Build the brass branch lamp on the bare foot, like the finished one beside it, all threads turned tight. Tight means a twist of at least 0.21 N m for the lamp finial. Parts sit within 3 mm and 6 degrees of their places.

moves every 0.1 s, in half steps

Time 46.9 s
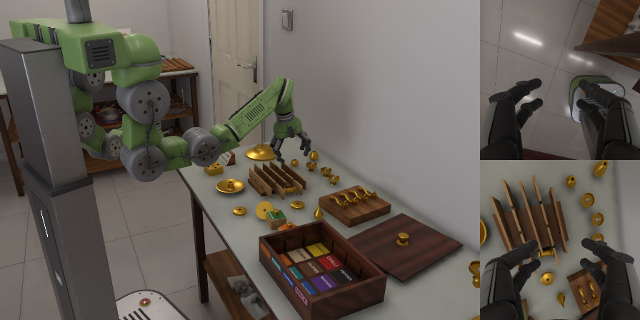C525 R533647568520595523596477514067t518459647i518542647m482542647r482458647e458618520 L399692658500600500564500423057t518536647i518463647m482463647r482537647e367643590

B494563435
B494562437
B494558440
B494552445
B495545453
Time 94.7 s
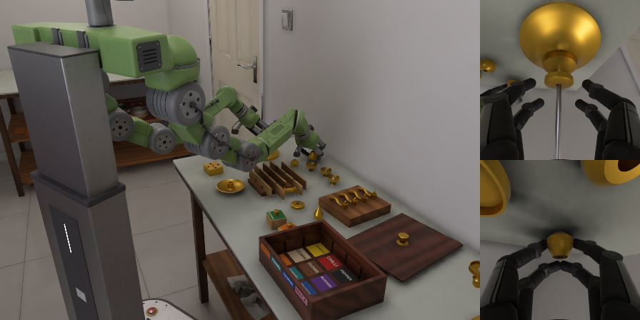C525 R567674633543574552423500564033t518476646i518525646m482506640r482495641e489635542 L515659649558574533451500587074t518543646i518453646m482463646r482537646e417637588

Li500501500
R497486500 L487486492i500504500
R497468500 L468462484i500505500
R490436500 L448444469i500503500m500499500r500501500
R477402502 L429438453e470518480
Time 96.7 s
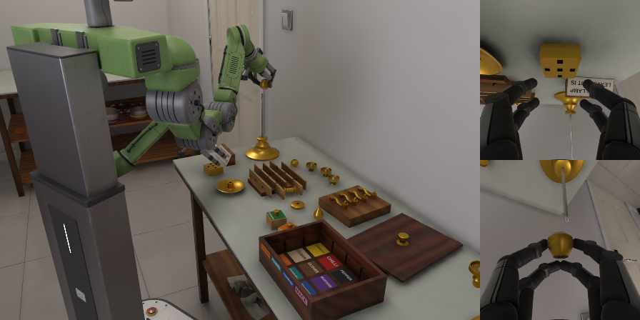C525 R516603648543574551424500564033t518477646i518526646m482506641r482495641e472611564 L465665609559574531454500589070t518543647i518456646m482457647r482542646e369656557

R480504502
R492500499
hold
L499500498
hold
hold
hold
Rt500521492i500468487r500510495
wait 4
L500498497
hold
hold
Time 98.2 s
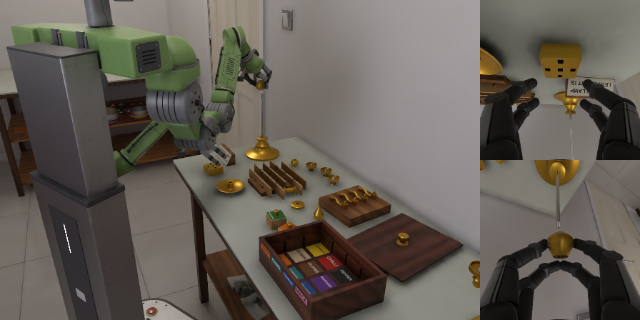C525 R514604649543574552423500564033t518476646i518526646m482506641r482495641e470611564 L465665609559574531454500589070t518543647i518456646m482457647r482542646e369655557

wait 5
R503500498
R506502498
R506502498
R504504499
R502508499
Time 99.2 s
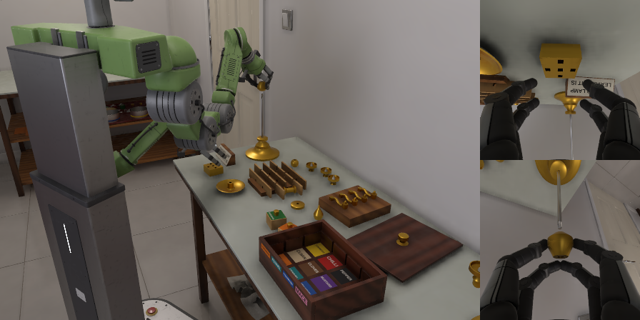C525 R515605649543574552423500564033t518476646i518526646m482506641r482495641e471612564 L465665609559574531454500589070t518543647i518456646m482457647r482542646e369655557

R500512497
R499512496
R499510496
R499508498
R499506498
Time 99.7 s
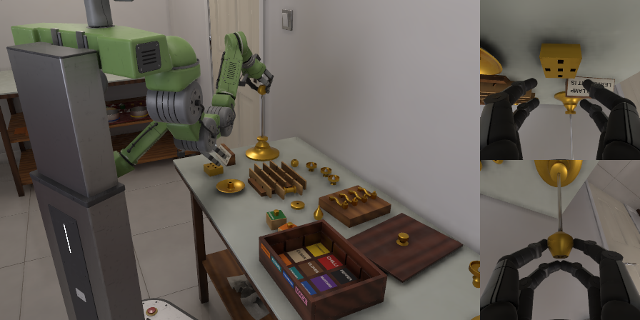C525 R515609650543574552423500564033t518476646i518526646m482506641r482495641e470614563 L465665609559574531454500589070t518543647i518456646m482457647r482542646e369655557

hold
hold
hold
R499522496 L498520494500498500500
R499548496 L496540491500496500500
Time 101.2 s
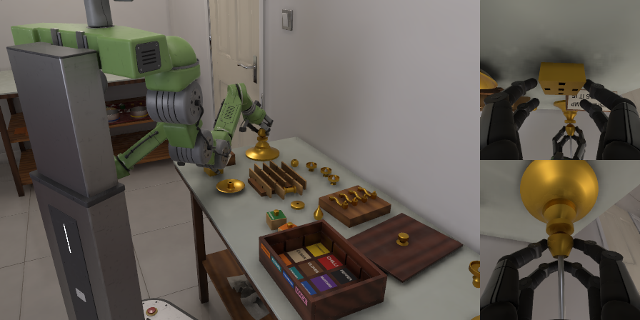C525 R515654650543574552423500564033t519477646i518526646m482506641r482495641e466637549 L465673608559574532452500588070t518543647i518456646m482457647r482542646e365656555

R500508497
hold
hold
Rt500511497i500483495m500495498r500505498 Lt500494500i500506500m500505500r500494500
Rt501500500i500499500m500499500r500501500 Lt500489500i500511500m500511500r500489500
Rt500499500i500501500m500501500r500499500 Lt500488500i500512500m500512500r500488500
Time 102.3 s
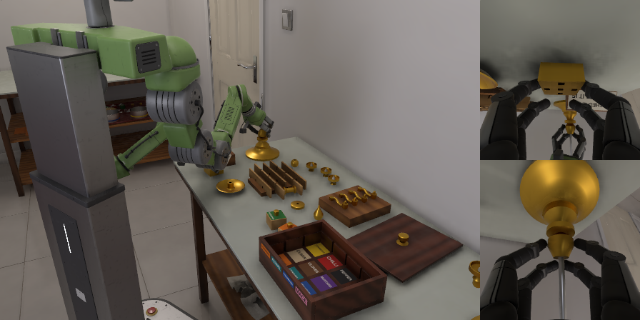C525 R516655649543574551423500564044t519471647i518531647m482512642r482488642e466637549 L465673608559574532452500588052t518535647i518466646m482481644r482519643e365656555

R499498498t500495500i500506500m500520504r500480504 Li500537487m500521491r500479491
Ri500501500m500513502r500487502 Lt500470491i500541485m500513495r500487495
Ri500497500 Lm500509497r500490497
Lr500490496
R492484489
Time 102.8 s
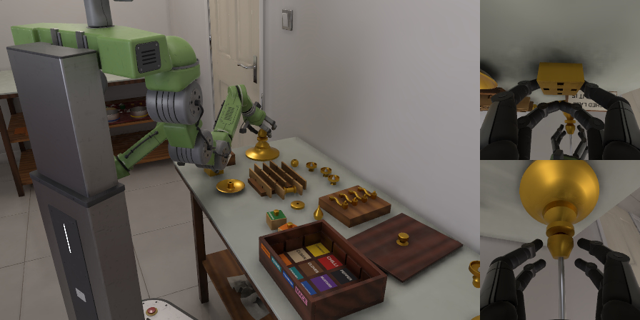C525 R516655650543574552423500564053t519466647i518535647m482533646r482467646e466637549 L465673608559574532452500588051t519534646i518466646m482494640r482505640e365656555

R476460470 Lm500510495
R464434454m500501501 L499488498
R457412447 L499468498
R466404443m500501500r500499500 L509436506
R489404437 L525406517
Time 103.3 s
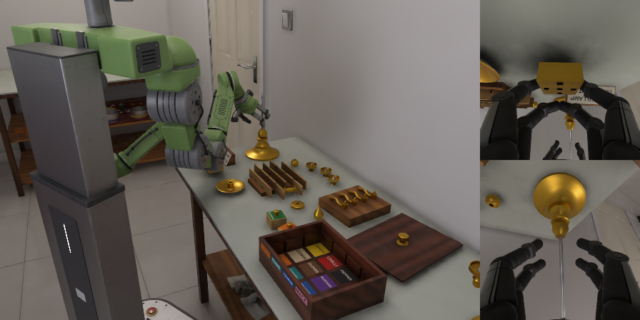C525 R507637639543574552423500564052t519466647i518534647m482534647r482467646e463637546 L465667609559574532452500588051t519533647i518466647m482494640r482505640e368656556

R518430425e515492489 L538388529502502499500
R547472409e525516470 L548384539
R564506397e526528444 L555390542500502500500e609464569
R567520392e525532435 L556390543500502500500e608454570
R566524393e521532433 L557392545500504500500e599440569
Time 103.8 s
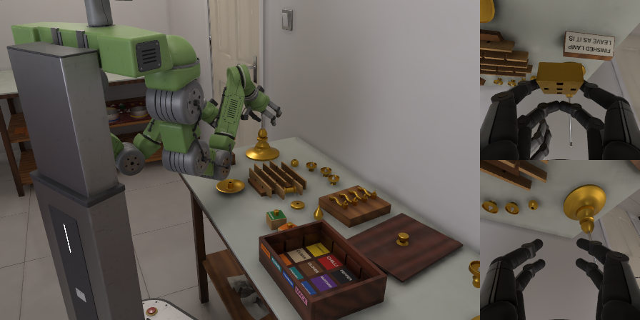C525 R519631615543574552423500564052t519466647i518534647m482534646r482466646e468641535 L479639619560574531454500589051t519533647i518466647m482494640r482505640e394647572

R564526394e510518463 L557394545e590428563
R564530394 L558398549500502500500
R565532396 L561400550502502499500
R565530399 L566406553502502499500
R563528400 L571414557502502499500
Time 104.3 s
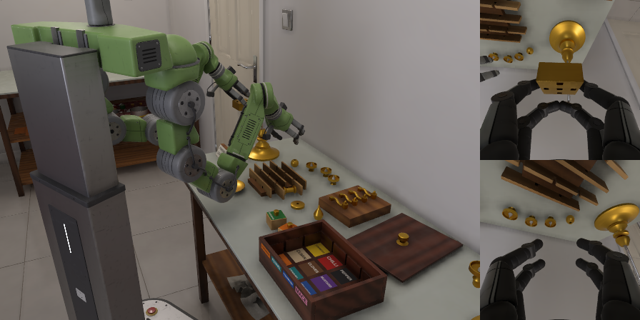C525 R536639587543574552423499564052t519466647i518534647m482534646r482466646e471649517 L496613633560575529456500590051t519533647i518466647m482494640r482505640e417625588

R558526406 L570428558502502499500
R550522416 L564446555
R539518432 L554466547500502497500
R528514450 L543482535
R516508468 L526490523
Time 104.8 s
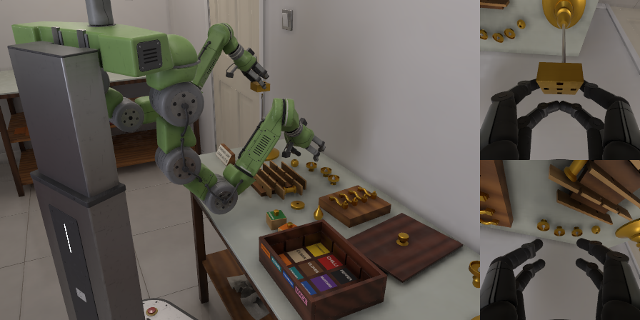C525 R549645566543574552423499564052t519466647i518534647m482534646r482466646e471651508 L514602646560575528458500591051t519533647i518466647m482494640r482505640e429608598

R507502483 L513494511
R501498492 L502496503
hold
hold
hold
hold
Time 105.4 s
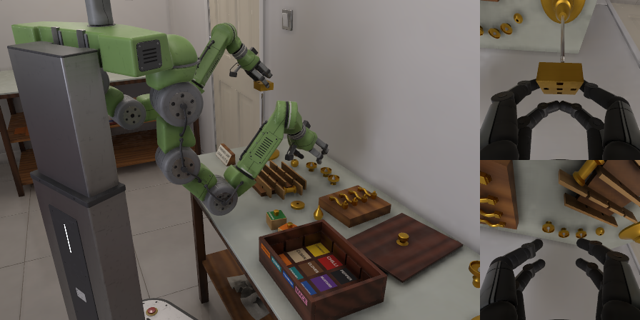C525 R550646564543574552423500564052t519466647i518534647m482534646r482466646e471651507 L516602648561574528458500591051t519533647i518466647m482494640r482505640e430607598

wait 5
R494498499 L492494499i501542484
hold
hold
R497496500
hold
hold
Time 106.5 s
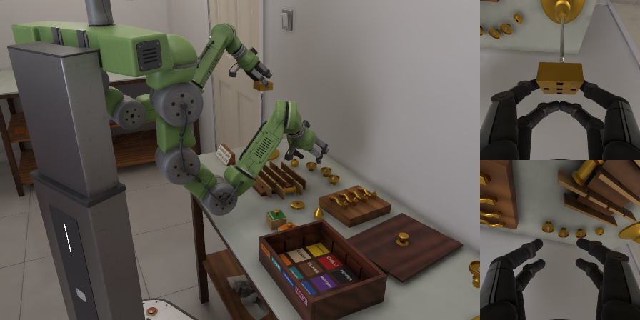C525 R550646564543574552423500564052t519466647i518534647m482534646r482466646e471651507 L516602648561574528458500591051t519533647i518466647m482494640r482505640e430607598

L494496499
L492498499502500499500i501542484
L490500500503502498500i501542484
L492502499503502498500i501542484
L493508497i501542484
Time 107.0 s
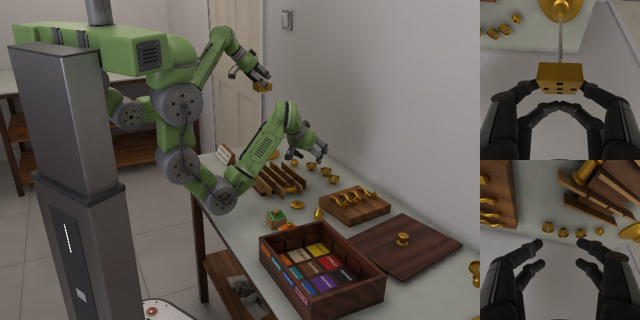C525 R550646564543574552423500564052t519466647i518534647m482534646r482466646e471651507 L515603649562573529459499591051t519533647i518466647m482494640r482505640e429610598

L494512499i501542484
L496510498i501542484
L496508498i501542484
L496506498i501542484
L494504499i502542484
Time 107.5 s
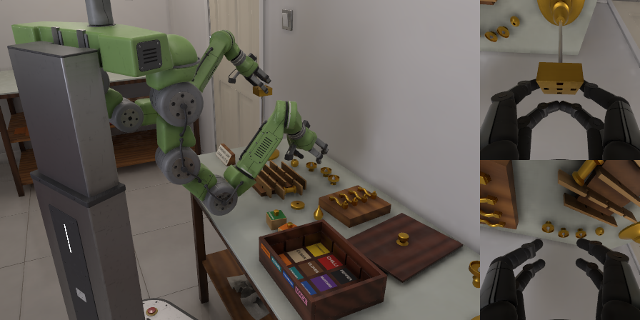C525 R550646564543574552423500564052t519466647i518534647m482534646r482466646e471651507 L515607649562573529459499591051t519533647i518466647m482494640r482505640e428612597

Li502542484
Li502542484
L496494498i502542484
Li502542484
L495498496i502542484
L495518496i502542484
L495544496i502542484
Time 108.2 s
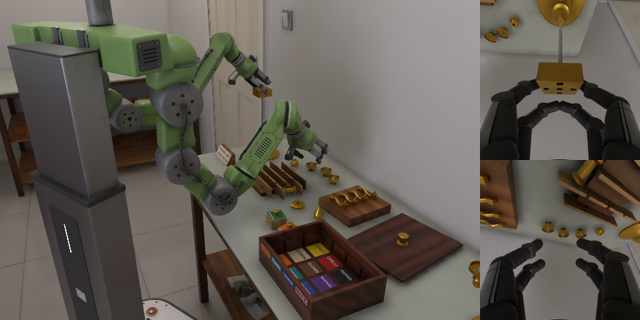C525 R550646564543574552423500564052t519466647i518534647m482534646r482466646e471651507 L515609648562573529459499591051t519533647i518466647m482494640r482505640e427614597

L496570498i502542484
L496584498i502542484
L496592498i502542484
L496590498i502542484
L496578498i502542484
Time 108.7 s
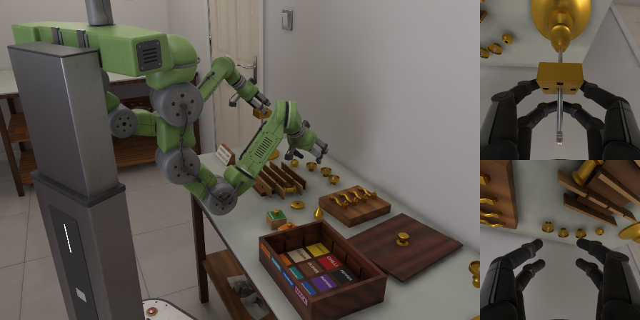C525 R550646564543574552423500564052t519466647i518534647m482534646r482466646e471651507 L515633648562573529459499591051t519533647i518466647m482494640r482505640e421627593

L496566498i502542483
L496544498i502542483
L496522498i502542483
Li502542483
L496496498i502542484
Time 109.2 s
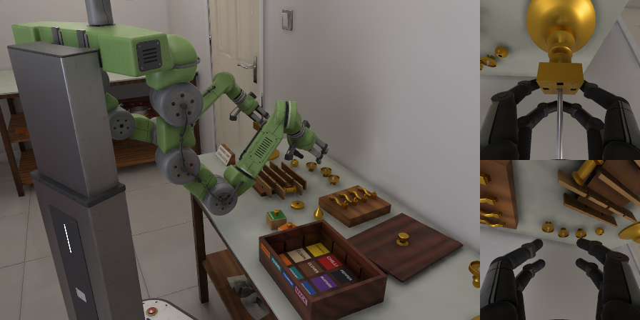C525 R550646564543574552423500564052t519466647i518534647m482534646r482466646e471651507 L515644648562573529459499591051t519533647i518466647m482494640r482505640e418633590

Li502542483
Li502542483
L496498498t499478494i502533489m500508496r500493496
Lt500492499i501512498m500503499r500497499
L495496496t500501500i500499500m500499500r500501500
L492492496i500499500r500501500
L486486495t500501500i500498500m500498500r500502500
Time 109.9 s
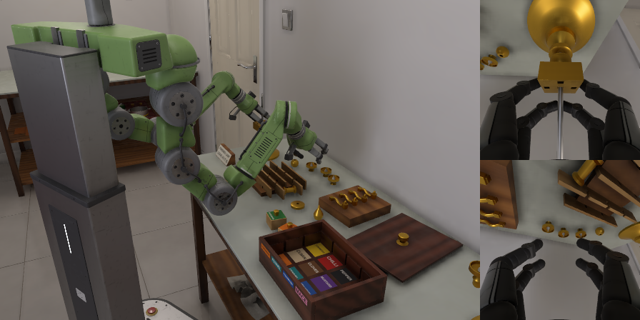C525 R550646564543574552423500564052t519466647i518534647m482534646r482466646e471651507 L514643648562572529459499591056t519536647i518464647m482493640r482507640e418633590

L469466485t500501500i500498500m500498500r500502500
L451444476t500505500i500495500m500491502r500508502e488504497
L440420472t500510500i500490500m500476505r500525505e490498500
L442408468t500510500i500491500m500469505r500532504
L464412454t500505499i500495499r500525503
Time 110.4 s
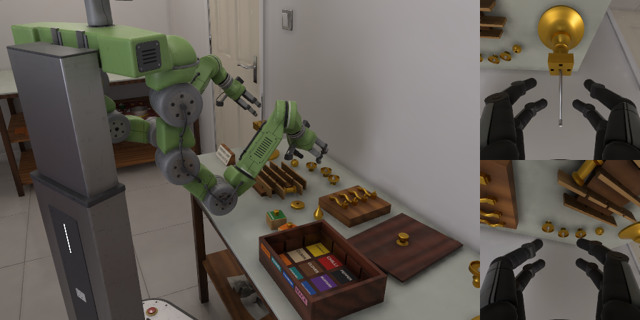C525 R550645564543574552423500564052t519466647i518534647m482534646r482466646e472651507 L501625641563572530458499591075t519546647i518454647m482466646r482535646e415632590

L494434438498504501500t500499499i500500499r500513501
L520480416t500497500i500503500
L538524403498504501500m500497500
L552550405498504501500
L562558418498504501500
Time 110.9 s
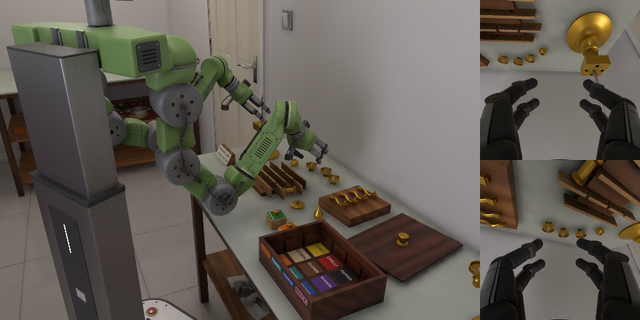C525 R550646564543574552423500564052t519466647i518534647m482534646r482466646e472651507 L510627618563573527461499592071t519544647i518457647m482457646r482542646e418632580

L576560442498504501500
L591560469498504501500m500500501
L598560495500506500500
L599560514r500501500
L591568520499504498500
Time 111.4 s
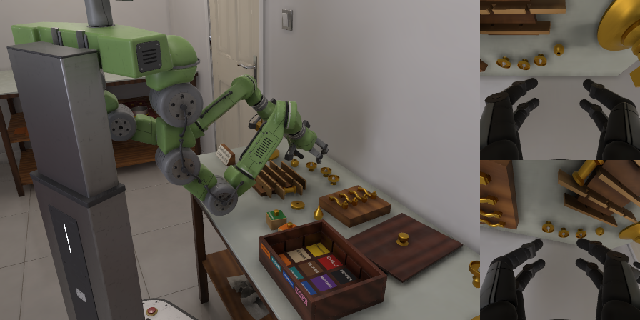C525 R550646564543574552423500564052t519466647i518534647m482534646r482466646e472651507 L536644614562574524465499594070t519543647i518457647m482457647r482542646e428630577

L576574519
L549578514
L524576510500502497500
L506564505
L498548504
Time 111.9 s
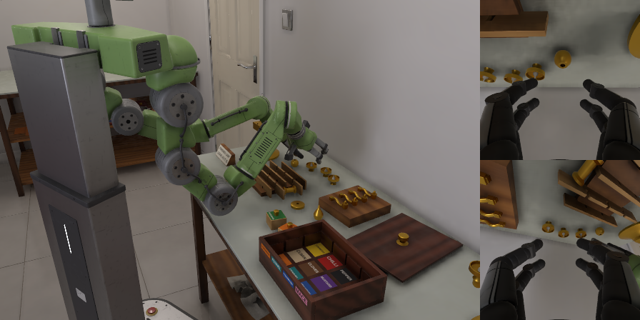C525 R550646564543574552423500564052t519466647i518534647m482534646r482466646e472651507 L546663616563574522466500594070t519543647i518457647m482457647r482543646e434628578

L496526501
L496512501
hold
hold
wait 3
L498498501
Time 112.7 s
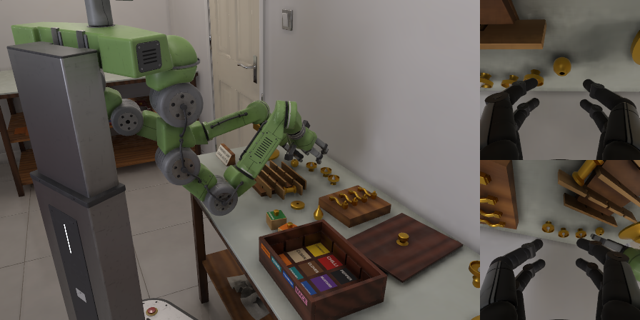C525 R550646564543574552423500564052t519466647i518534647m482534646r482466646e472651507 L546666616563574522466500594070t519543647i518457647m482457647r482543646e433629578

hold
hold
hold
Lt500494500i500506500m500505500r500494501
Lt500489500i500511500m500511500r500489501
Lt500488500i500512500m500512500r500488500
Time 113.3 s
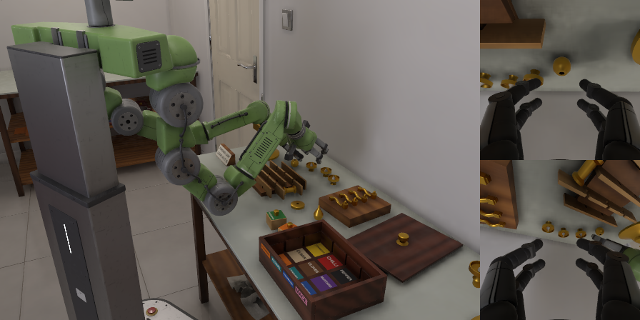C525 R550646564543574552423500564052t519466647i518534647m482534646r482466646e472651507 L546666616563574522466500594055t519535647i518464647m482464647r482536647e433629578

Lt500496499i500506499m500506499r500494499
Lt500488497i500518496m500518496r500482496
Lt500498500i500503500m500503500r500497500
Lt500490498i500513497m500514497r500487497
Lt500504502i500494502m500494502r500507502
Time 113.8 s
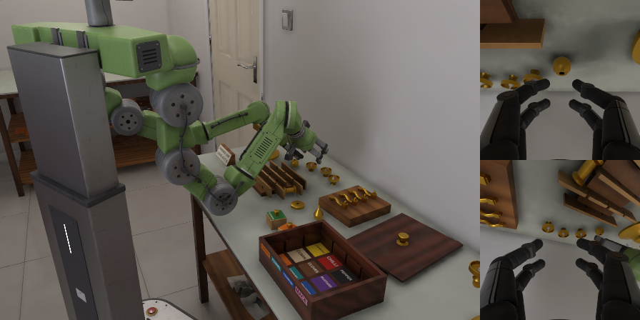C525 R550646564543574552423500564052t519466647i518534647m482534646r482466646e472651507 L546666616563574522466500594030t519524645i518478645m482479645r482521645e433629578

L497510500t500504501
L496532501r500508502
L494542502m500496500
L496534501
L496518501
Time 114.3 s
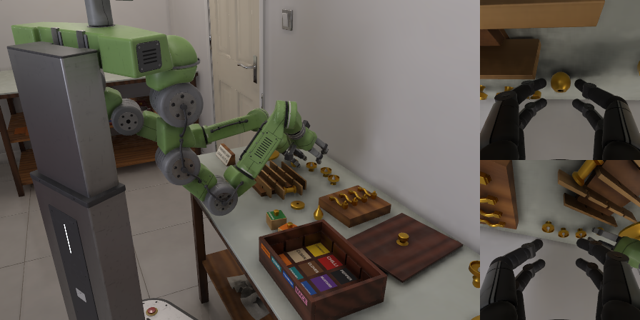C525 R550646564543574552423500564052t519466647i518534647m482534646r482466646e472651507 L546674617563574522466500594043t519530647i518471647m482470647r482529647e432630578

hold
hold
hold
Rt500505500i500495500m500495500r500505500 Lt500495500i500506500m500506500r500494500
Lt500489500i500512500m500511500r500488500
Rt500505500i500495500m500495500 Lt500488500i500513500m500512500r500487500
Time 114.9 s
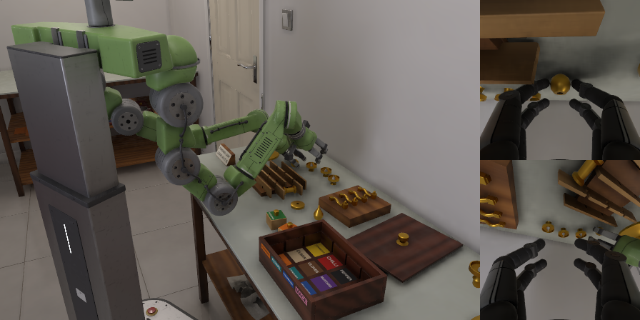C525 R550646564543574552423500564044t519470647i518530647m482530646r482470646e472651507 L545675617563574522466500594029t519523647i518478647m482477647r482522647e432631578

Rt500504500i500495500m500495500r500504500 Lt500497500i500502499m500502500r500498499
Rt500504499i500495499m500496499r500504499 Lt500496498i500509497m500506498r500494497
Rt500509497i500487496m500488497r500512497 Lt500489495i500518492m500514494r500486493
Rt500501500i500498500m500499500r500501500 Lt500483493i500526489m500522490r500478490
Ri500503501 Li500524490m500516493r500484493
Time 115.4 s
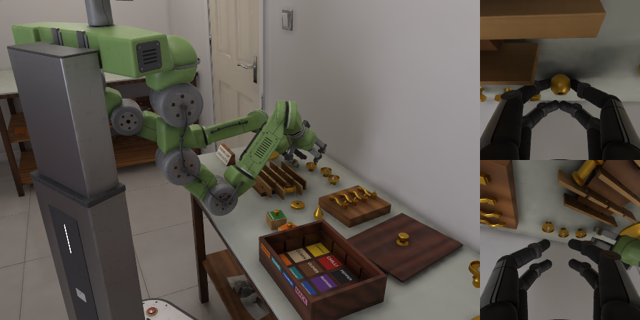C525 R550646564543574552423500564029t519477646i518522645m482523645r482477645e472651507 L545675617563574522466500594025t519521646i518480646m482493641r482505640e432631578

Rr500496502 L499490498t500482493i500526489m500510496r500490496
L499478498i500526490
L497464500r500491497
L496452498
L496452498
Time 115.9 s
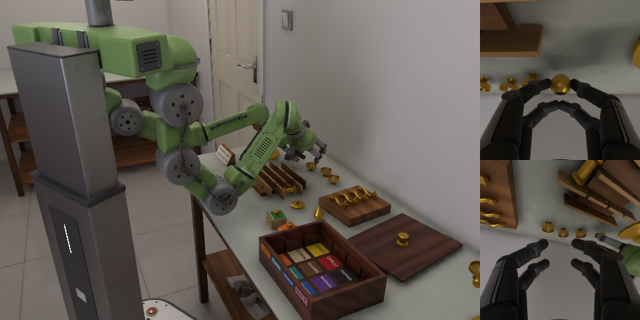C525 R550646564543574552423500564035t519475647i518526646m482526646r482474647e472651507 L546667616564574523466500594025t519521646i518480646m482493642r482505641e432630578

L497462500
L498476501
L497486500
L497492500
hold
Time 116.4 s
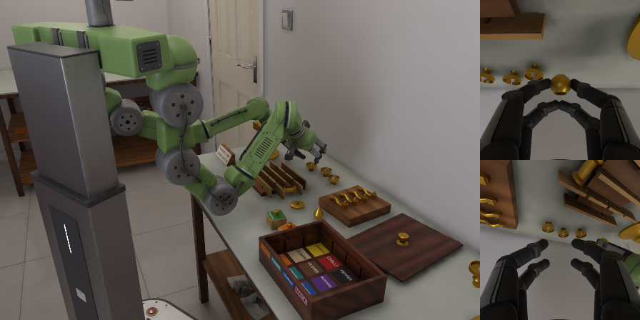C525 R550646564543574552423500564035t519475647i518526646m482526646r482474647e472651507 L546663617563574522466500594025t519521646i518480646m482493642r482505641e433628578

hold
hold
R497494500e498494501 L497494500
R497482500e497478500 L497480500e503486500
R497466500e498464501 L496464498e503470500
R496452498e504456502 L496450498e503456500
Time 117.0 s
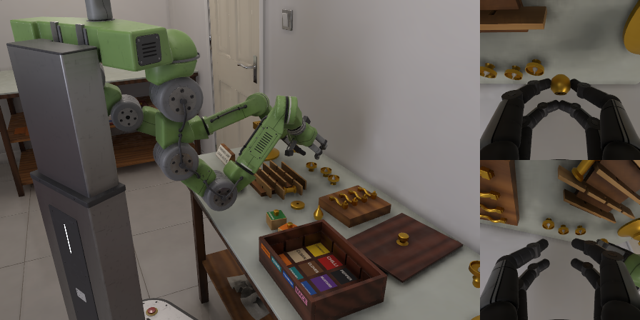C525 R550641564543574552423500564035t519475647i518526646m482526646r482474647e471647507 L546658616563574523466500594025t519521646i518480646m482493642r482505641e433625578

R496442498e505450504 L497442500e504450502
R497446500e505452504 L497446500e504452502
R498452501e504454502 L496452501e503452500
R497456500e501456502 L497456500e503454500
R497462500e497460500 L497462500e503458500
